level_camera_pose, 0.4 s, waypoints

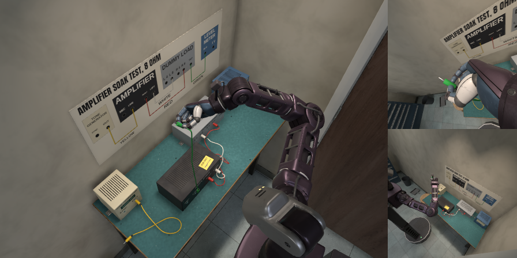R -50 613 498, -60 33 -73, -62 38 68, 1, tips 14 28 90, 15 47 92, 5 37 53, -9 36 47, -18 35 43. Base. Camera 1234, -1 78 63, 100 2 0
R487653375440533427438538568001t500500500i500500500m500500500r500500500l500500500 B500500500

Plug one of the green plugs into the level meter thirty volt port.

R487653375440533427438538568000t502516491i504485489m500500501
